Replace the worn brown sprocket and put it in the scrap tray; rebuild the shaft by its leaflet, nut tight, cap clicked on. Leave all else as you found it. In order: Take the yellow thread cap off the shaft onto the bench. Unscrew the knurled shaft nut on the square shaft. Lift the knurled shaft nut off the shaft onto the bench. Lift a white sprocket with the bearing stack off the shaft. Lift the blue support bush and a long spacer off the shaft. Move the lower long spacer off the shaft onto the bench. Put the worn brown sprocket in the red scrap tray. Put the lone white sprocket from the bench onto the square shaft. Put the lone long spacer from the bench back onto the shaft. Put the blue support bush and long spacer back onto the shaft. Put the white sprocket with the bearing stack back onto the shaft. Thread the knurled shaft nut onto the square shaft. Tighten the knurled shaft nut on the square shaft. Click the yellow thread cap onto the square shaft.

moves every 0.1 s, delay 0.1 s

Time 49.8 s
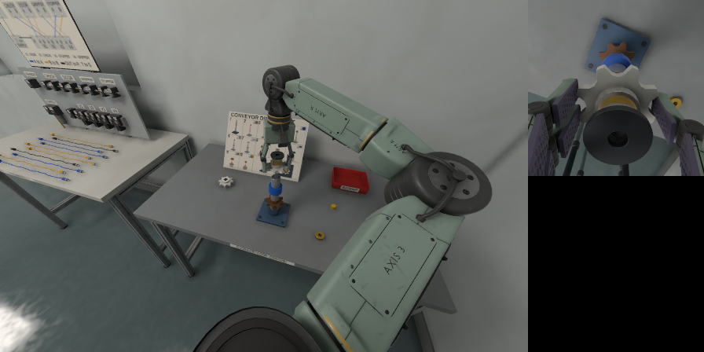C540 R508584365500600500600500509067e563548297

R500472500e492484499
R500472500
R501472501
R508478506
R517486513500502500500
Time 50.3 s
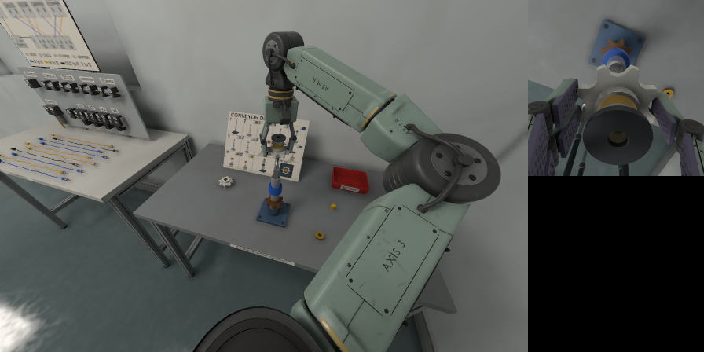C540 R509569366500600500600500509067e559540297

R528498522500504500500
R536509529500504500500
R537522529500505500500
R534532527500506499500
R530541524501506499500
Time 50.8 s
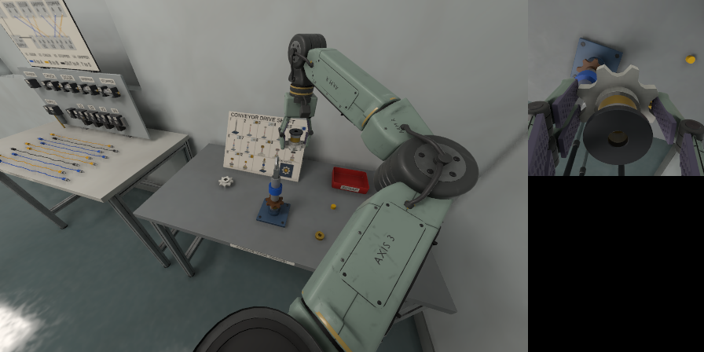C540 R525573379499600499600501501067e557543300

R525546520501506500500
R520550515501506500500
R516553512501505499500
R512555509501504499500
R509555507
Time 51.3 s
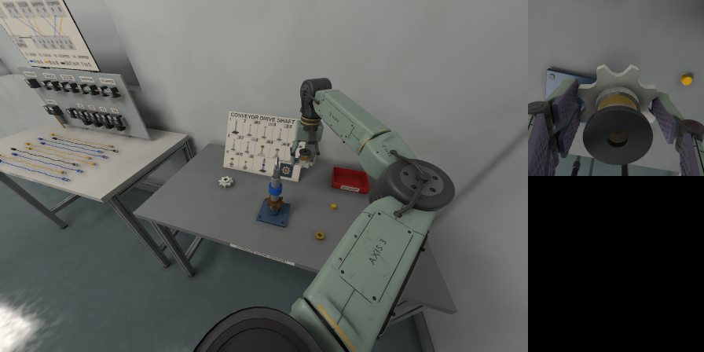C540 R536596387500600500600500492067e561555303

R507555505500501500500
R505553504
R503550502
R502546501
R501537500
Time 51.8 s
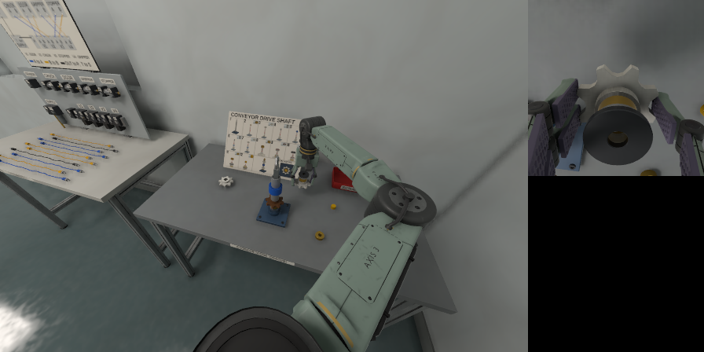C540 R539628390500600499599500489067e564570303

R500529500
R499521500
R500514500
R500511500
R500508500
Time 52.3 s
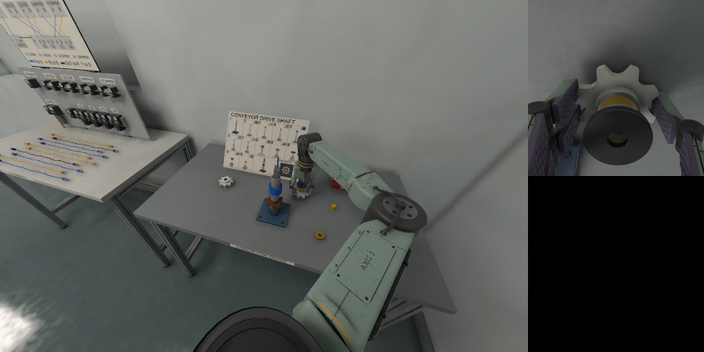C540 R540642390500600500599500489067e565577303

R500504500
R500502500500500500522
hold
hold
hold
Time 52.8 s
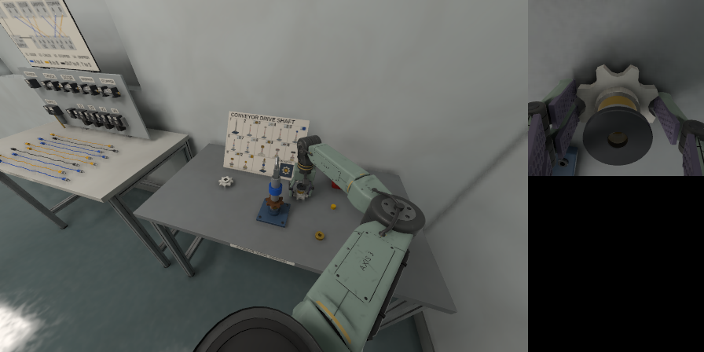C540 R540644390500600500599500489074e564579303

hold
hold
hold
hold
R500494500
R500487500
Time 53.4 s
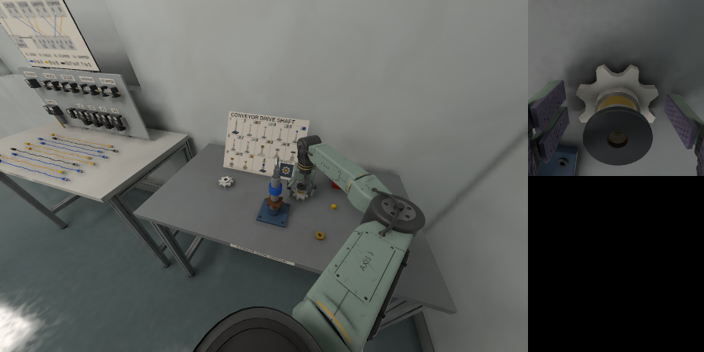C540 R540643390500600500599500489089e564578303

R500475499
R500465499
R499455499
R498448497
R496445494500500500500
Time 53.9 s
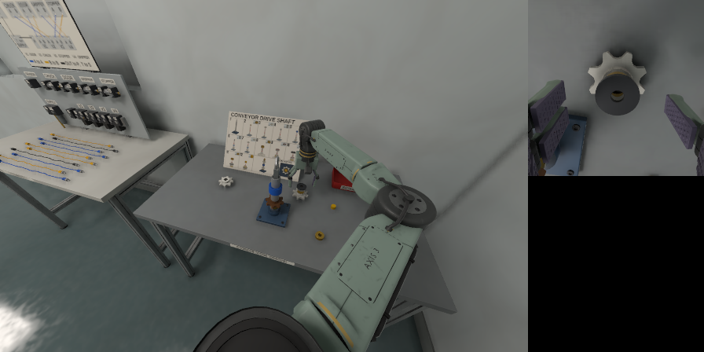C540 R539629390500600500599500489089e564571303

R494446492
R492447491501500500500
R491447489502501500482
R489447487504502500500
R487447485506502499500
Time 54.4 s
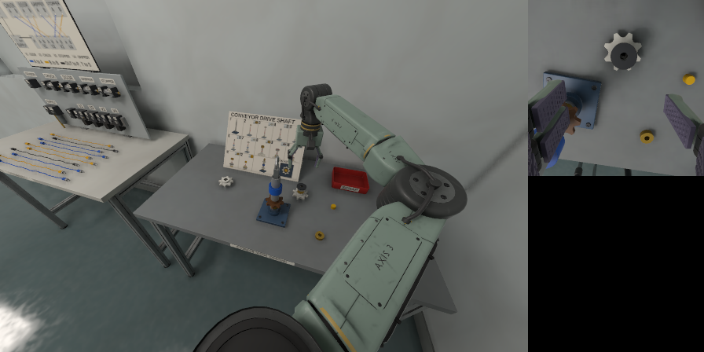C540 R536600385500600502599500489088e564556300

R486451483507503499500
R484453480508503499500
R481454477509503499500
R479458474510503499500
R474467470510504498500
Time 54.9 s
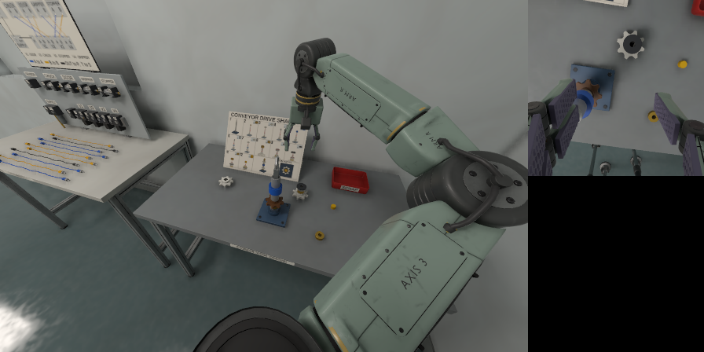C540 R528573375503599517599500484071e565543290

R471480467510504498500
R470499468509503498500e509499483
R472517471509503499500e513514491
R476534479509503499500e513518494
R480546485509503498500
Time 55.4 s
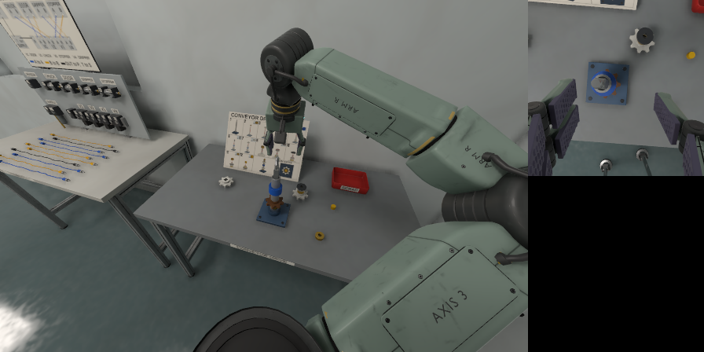C540 R512568358509593537597500477071e570539279

R485553492509503498500
R490555498508503499500
R496553506507503499500
R499547512506502499500
R502539514504501499500
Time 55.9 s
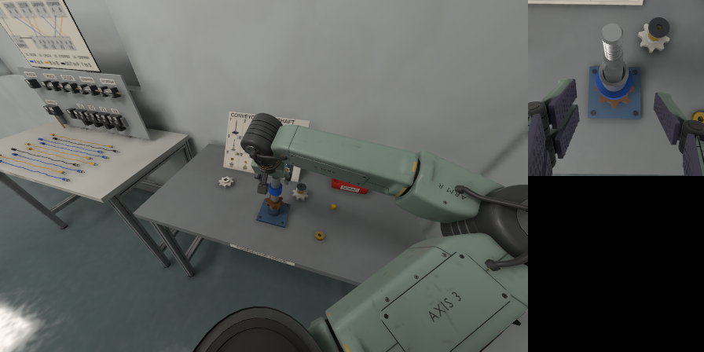C540 R506593356515586549596500471071e574547278

R504529514
R504520513
R503515510500500500470
R502511507
R502508505
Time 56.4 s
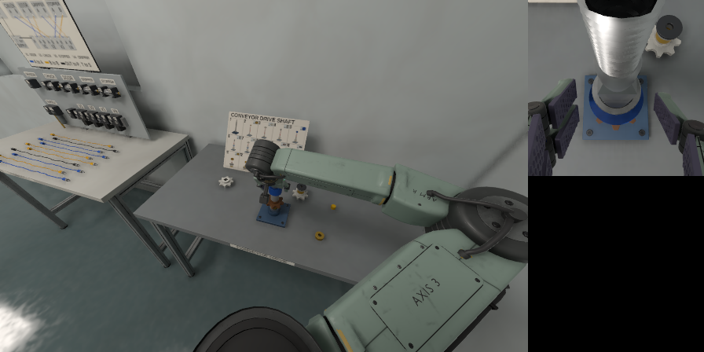C540 R508609363516584552595500470070e574553283

R502504503
hold
R500500500
hold
hold
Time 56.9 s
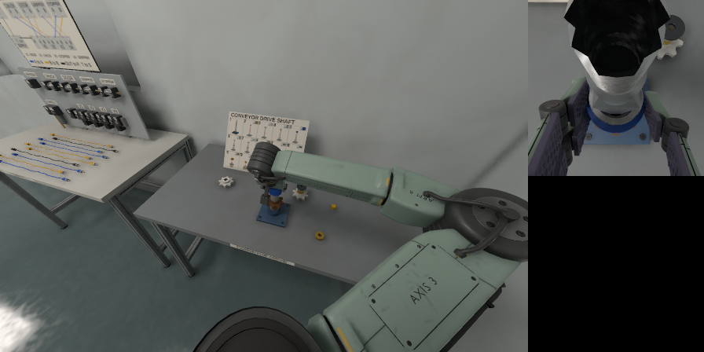C540 R508610364516584552595500470049e574554283

R500491500500500500491
R500481500
R500469500e499490496
R500461500
R500456500
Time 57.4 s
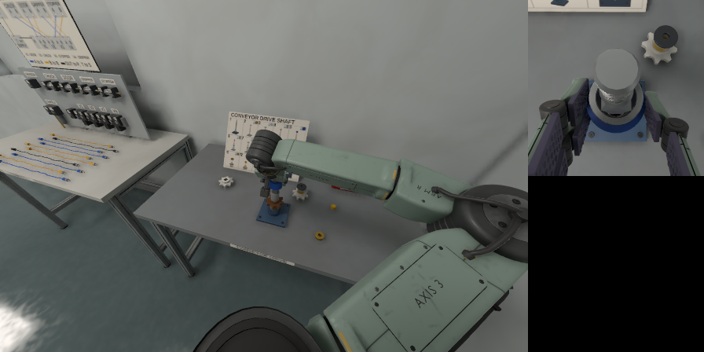C540 R508601364516584552595500470049e573551282

R500454500e495484497
R500454500e497498505
R500454500e496499507
R500458500
R498460501
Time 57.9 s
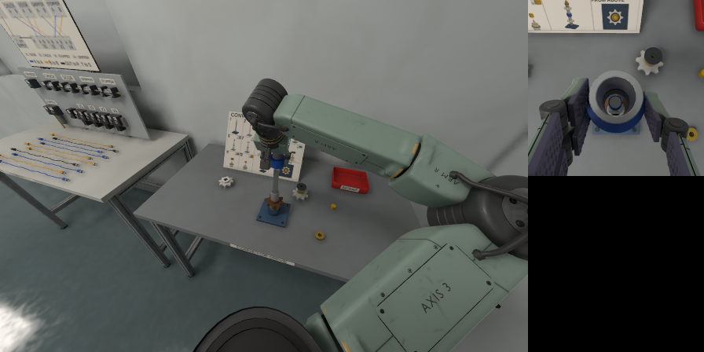C540 R508576364516584552595500470049e571546282

R491470502
R483482505
R471499508
R463516509e482504531
R462531509e483517537
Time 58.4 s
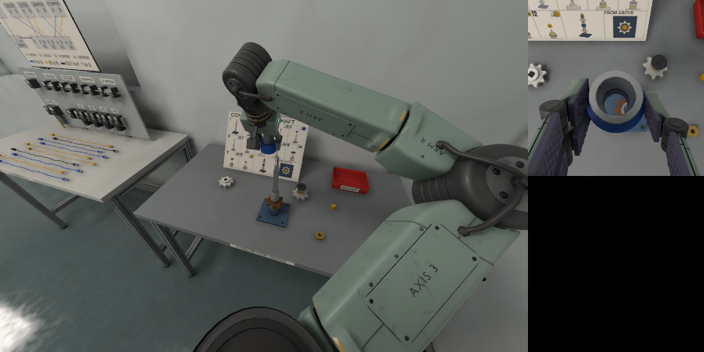C540 R499567367517584552595500470049e564538288

R464541509e484520534
R469546508e486517527
R472549506
R475550505
R478552505
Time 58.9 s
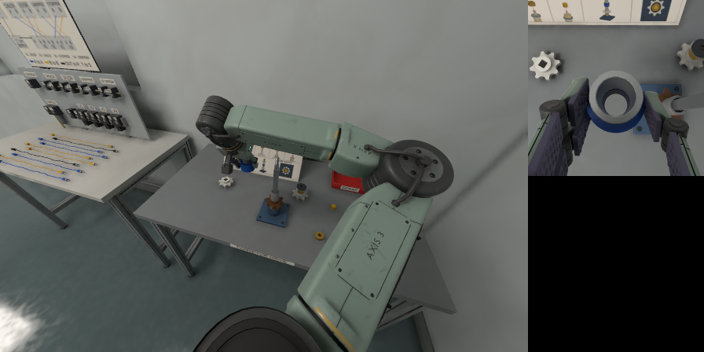C540 R482590371517584552595499470049e556547304

R481553505
R483553504e489525518
R485552503e490528517
R486553503
R490549502
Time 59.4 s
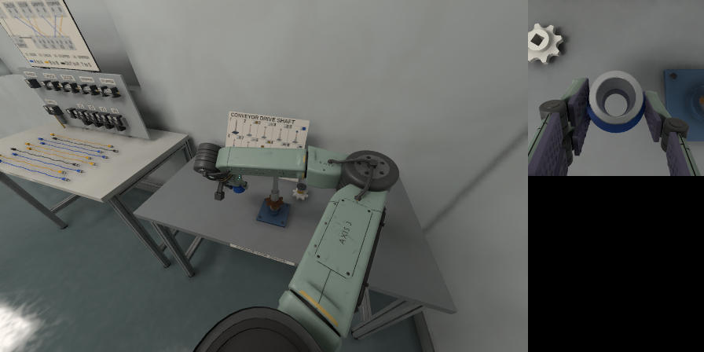C540 R472619373517584552595500470049e549559315

R493543501
R497534500
R498526500
R500519500
R500514500
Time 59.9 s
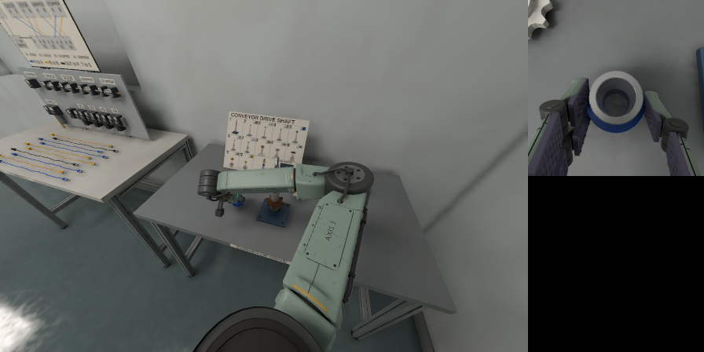C540 R469638374516584552595500470049e545569319

R500510500
R500508500500500500522
hold
R500501500
hold
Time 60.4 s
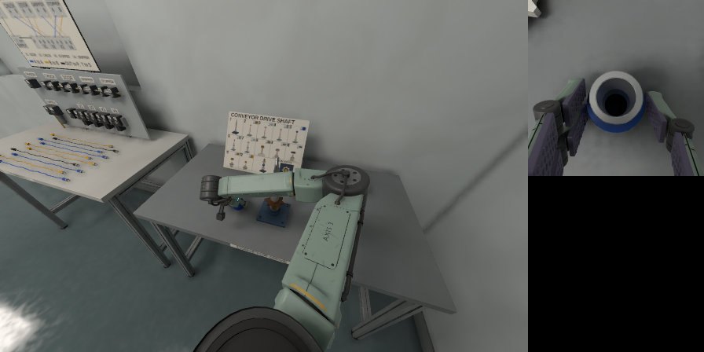C540 R469643374516584552595500470059e545571320

hold
hold
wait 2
R500496497
R498489493
R496480488e502491498
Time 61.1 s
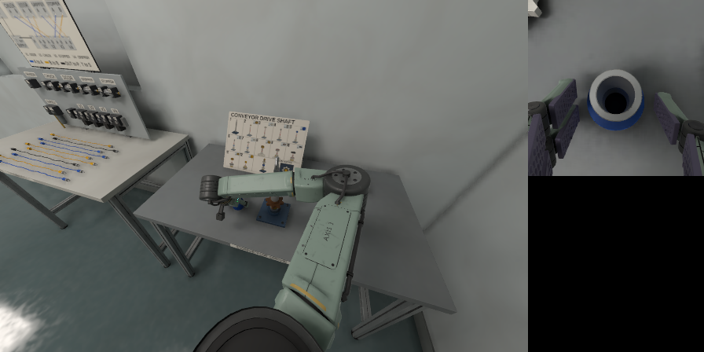C540 R469642373516584552595500470071e545571320

R496473483e502488497
R503466480500500500500e508484492
R512460478
R523460478
R533463481500500500481
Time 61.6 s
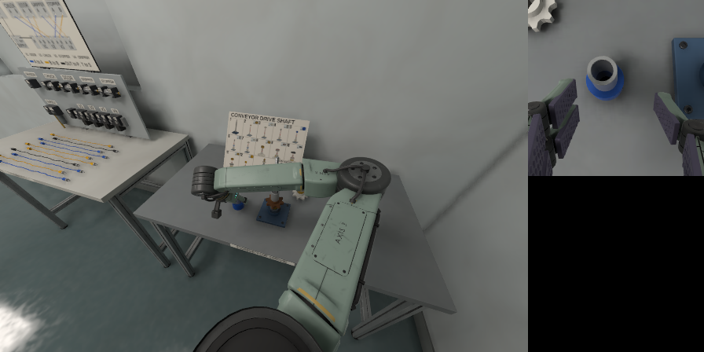C540 R471624363516584552596500471071e549563316

R542469485
R547474489e538491456
R550480494e535499455
R550487498e533505455
R543498504
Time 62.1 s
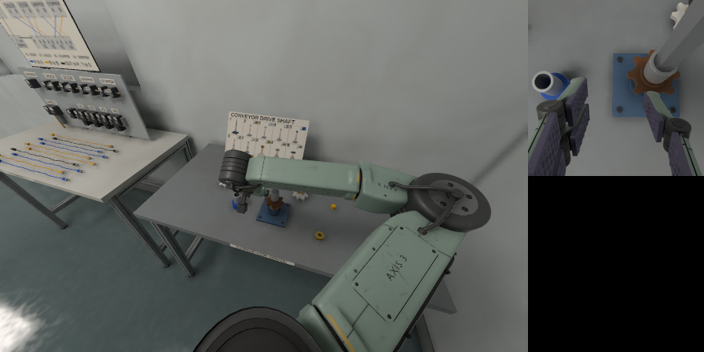C540 R494610357516584552596501471052e568557295

R535507508
R521515512
R510520513
R504519512
R503515509500500499471
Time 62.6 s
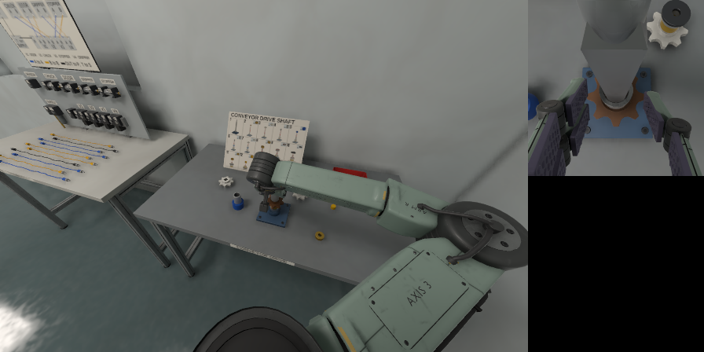C540 R507616362516584552596500470052e576562284

R502510506
R501507505
R501504503
hold
hold
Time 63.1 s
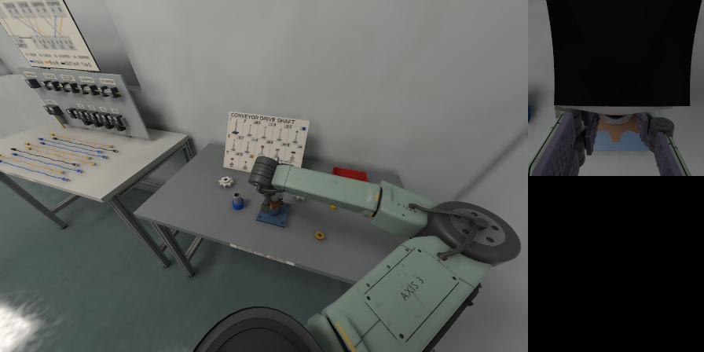C540 R508620365516584552596500471031e575564286

hold
R500491500
R500481500
R500469500
R500462500e498485497
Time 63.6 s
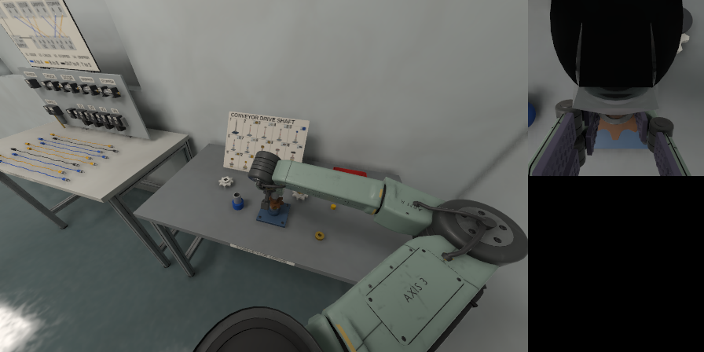C540 R508615365516584552596500471031e575562285

R500457500
R500454500
R500454500
R500454500
R500454500
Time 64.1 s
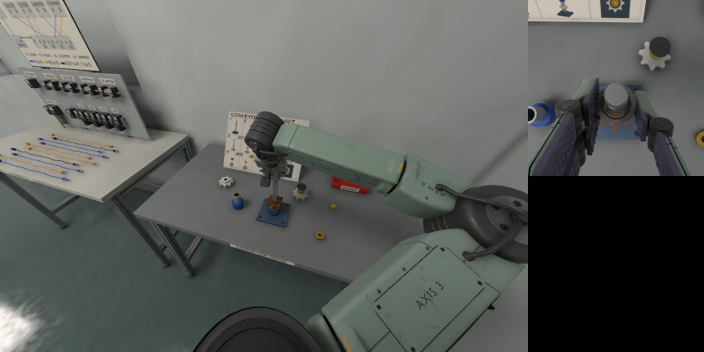C540 R508591364516584552596500471031e573552283

R500455500
R500456500
R501461501
R508471500
R518483500e505502492
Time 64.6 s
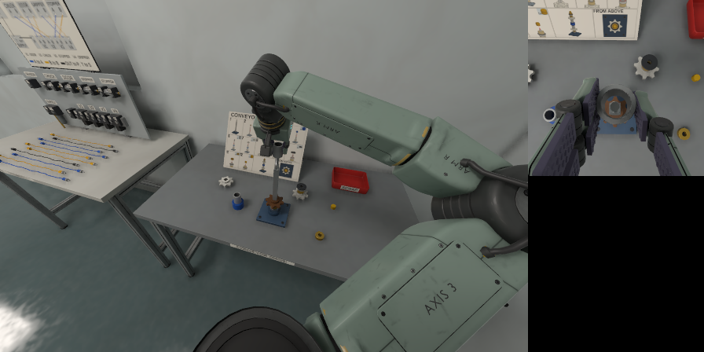C540 R509568365516584552596500471031e570541282

R530500499
R538516500
R540531499
R538541499
R532547499
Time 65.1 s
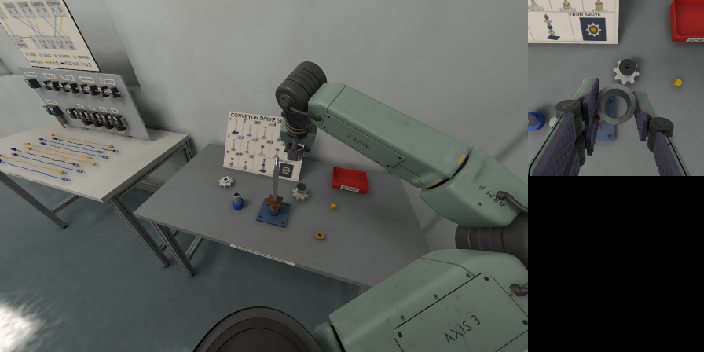C540 R526574364516584552596500471031e577549273

R527548499
R525551498
R523551499
R520552499e508534485
R518554499
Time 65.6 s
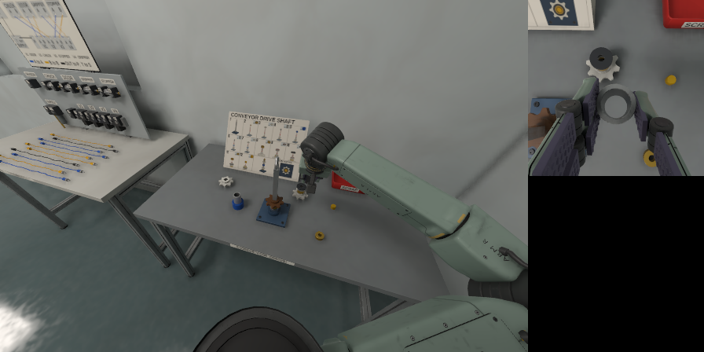C540 R540601364516584552596500471031e584566262

R516553499
R514552499
R510549499
R507542499e500524493
R504534499e499521496
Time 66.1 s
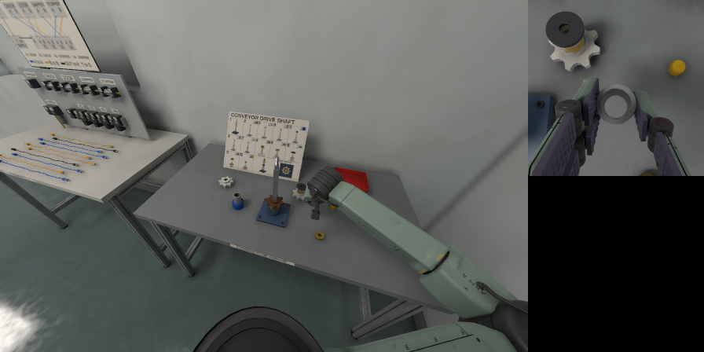C540 R547629363516584552596500471031e586582256

R502526500e499515498
R501519500e499510499
R500514499e499509499
R500510499
R500508500500500500521
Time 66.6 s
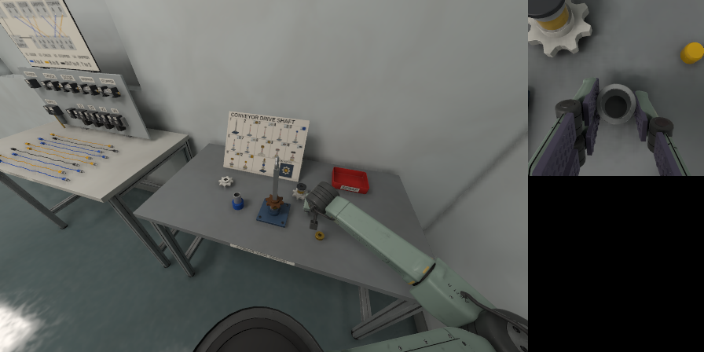C540 R548641363516584552596500471031e586590254

hold
hold
R500500500
hold
hold
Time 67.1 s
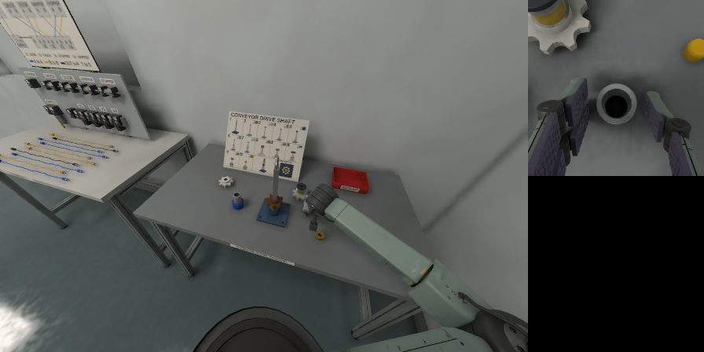C540 R548642363516584552596500471052e585591254

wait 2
R499495497
R498489493
R496479487
R493471482
R486466477
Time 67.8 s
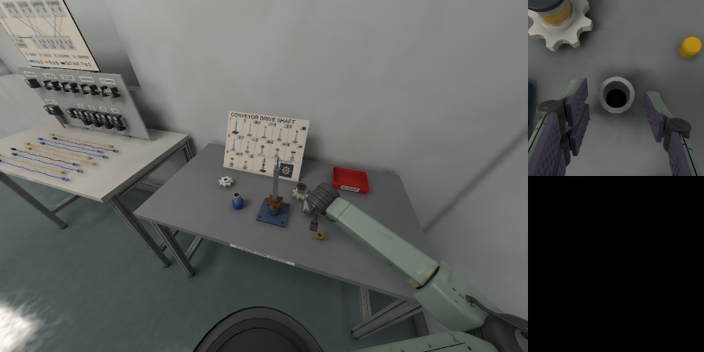C540 R547638360516584552596500471052e586588252

R479463473e501482492
R469465474
R461469477500500500540
R454476487500500500540
R450482497499500500540
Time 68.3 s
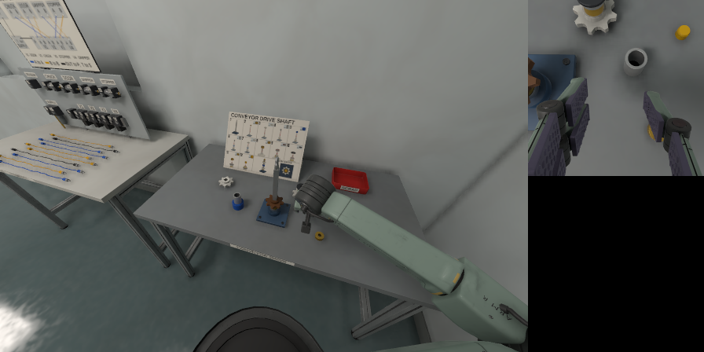C540 R534620347516583553596500471052e587578251

R449490510499500501538
R453498521e481491563
R464508530e479498556
R476516533500500500500e482505543
R491521527
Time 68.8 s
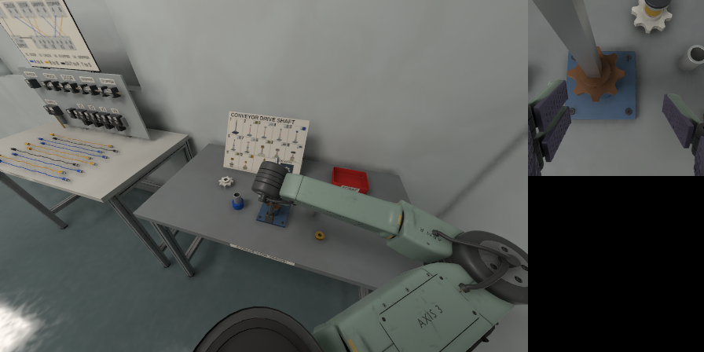C540 R510616354516584552595500470090e579571279

R500523520
R503520513
R504516510501500500470
R503511507
R502508505
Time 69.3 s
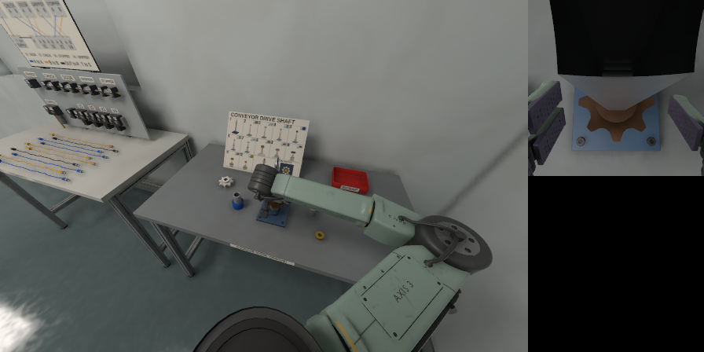C540 R508626364517584552595500470095e576575287

R501505502
hold
hold
hold
R500493500
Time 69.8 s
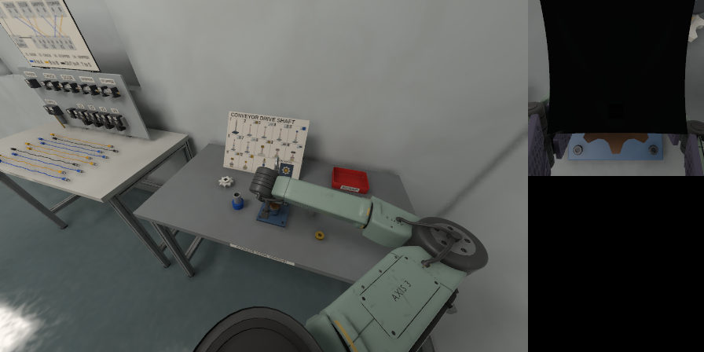C540 R508629365517584552595500470073e576577287

R500486500
R500475500
R500467500e498486501
R500460500e500483499
R500456500e497478500
